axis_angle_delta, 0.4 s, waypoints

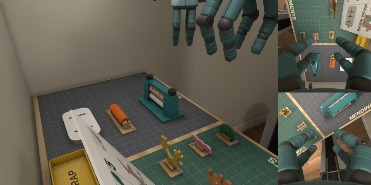R 338 -49 276, 0 0 -100, -27 -96 0, 35, tips 19 -26 131, 19 25 131, -19 25 131, -19 -25 131. L 344 214 323, -1 0 -100, 94 33 0, 40, tips 19 28 131, 19 -28 131, -19 -28 131, -19 28 131. Base. Camera 534 510 411, -11 -88 -46, -99 14 -3

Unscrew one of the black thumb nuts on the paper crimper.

right position: 0.0 0.0 -10.5; gripper: 3.5; thumb: 0.0 0.1 0.0; index: 0.0 0.0 0.0; middle: 0.0 0.0 0.0; ring: 0.0 0.0 0.0
left position: 0.0 0.0 -10.5; thumb: 0.0 0.0 0.0; index: 0.0 0.0 0.0; middle: 0.0 0.0 0.0; ring: 0.0 0.0 0.0
base: 0.0 0.0 0.0
